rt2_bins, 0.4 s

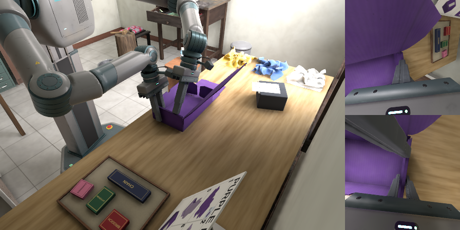R 584 -109 29, 20 -7 -98, -19 -98 4, 20. L 659 -114 88, -9 -47 -88, -16 -86 48, 0. Base. Camera 953 -717 617, -35 69 -63, 90 43 -4

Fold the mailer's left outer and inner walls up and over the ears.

0 128 127 127 132 128 129 216 126 179 150 125 118 128 248 128 128 128
